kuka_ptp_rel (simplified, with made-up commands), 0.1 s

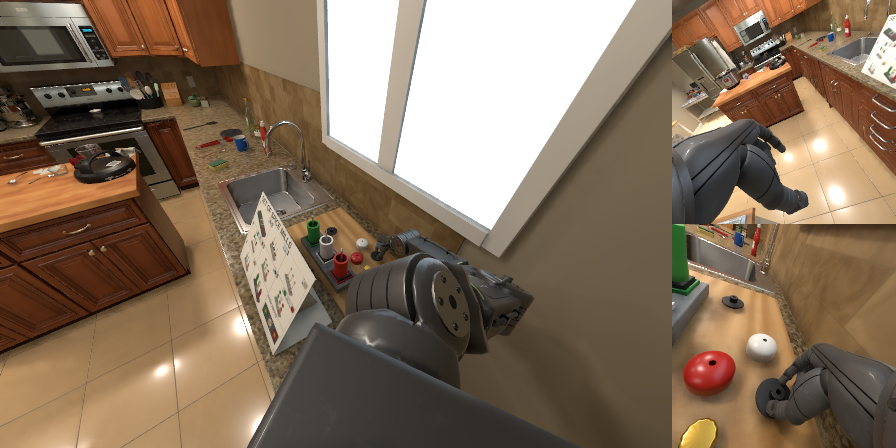R joints -48 35 45 83 53 -31 30, 182 -671 950, 24 10 -97, 42 -91 0, 13, tips 13 22 105, 13 57 106, 5 37 63, -8 34 56, -17 33 50. L joints -19 80 30 117 97 -66 7, 425 346 1253, -9 -24 -97, -94 34 0, 37, tips 12 -5 104, 13 -73 106, 5 -37 62, -9 -34 55, -18 -33 50. Torso joints 941. Base. Head -65 42. Camera 86 -76 1619, 32 -68 -66, -91 -42 0

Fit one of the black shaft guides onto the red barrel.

R: GRIP(3.6)
R: SET_index({index_x 0.0, index_y -1.0, index_z 0.1})
L: GRIP(36.8)
